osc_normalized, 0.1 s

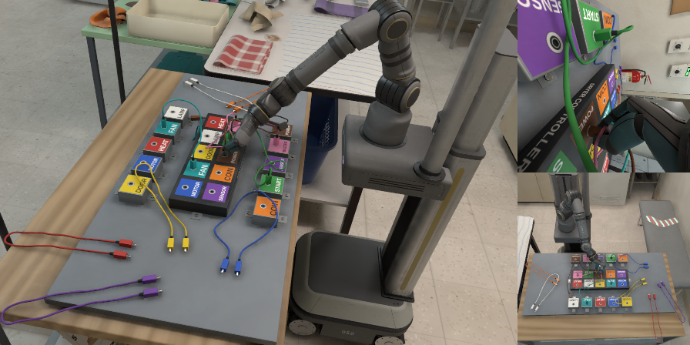R 512 257 71, 64 -10 -76, 15 99 0, 1, tips 10 30 104, 14 50 106, 6 37 55. Base. Camera 345 1189 780, 6 -77 -63, -98 -15 9

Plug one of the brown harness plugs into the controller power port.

[-0.008, -0.001, 0.014, 0.000, 0.000, 0.000, 0.66, 0.003, -0.024, 0.000, -0.001, 0.025, -0.001, 0.000, 0.000, 0.000, 0.000, 0.000, 0.000]
